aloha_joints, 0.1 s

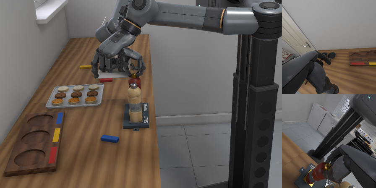R joints 69 46 -83 97 114 -85 -112, 430 -98 1034, -1 0 -100, -99 15 1, 19, tips 16 29 123, 25 65 125, 6 64 125, -13 40 66. L joints 25 77 -25 117 51 -69 72, 600 338 1221, 7 -19 -98, -91 -42 1, 46, tips 17 -4 124, 27 -88 125, 6 -44 75, -13 -40 66. Torso joints 869. Base. Camera 751 1391 1610, -21 -89 -41, -97 25 -6
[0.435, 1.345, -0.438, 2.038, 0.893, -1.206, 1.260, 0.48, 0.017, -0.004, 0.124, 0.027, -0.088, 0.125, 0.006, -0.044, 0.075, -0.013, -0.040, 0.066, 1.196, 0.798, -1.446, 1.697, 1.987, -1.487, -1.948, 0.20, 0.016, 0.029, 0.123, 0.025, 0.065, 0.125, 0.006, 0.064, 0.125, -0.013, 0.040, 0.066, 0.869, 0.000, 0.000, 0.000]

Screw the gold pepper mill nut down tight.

[0.436, 1.347, -0.437, 2.041, 0.893, -1.209, 1.262, 0.48, 0.017, -0.003, 0.124, 0.027, -0.088, 0.125, 0.006, -0.044, 0.075, -0.013, -0.040, 0.067, 1.150, 0.893, -1.412, 1.756, 2.021, -1.328, -1.731, 0.03, 0.020, 0.054, 0.115, 0.024, 0.051, 0.121, 0.006, 0.053, 0.120, -0.013, 0.040, 0.063, 0.869, 0.000, 0.000, 0.000]
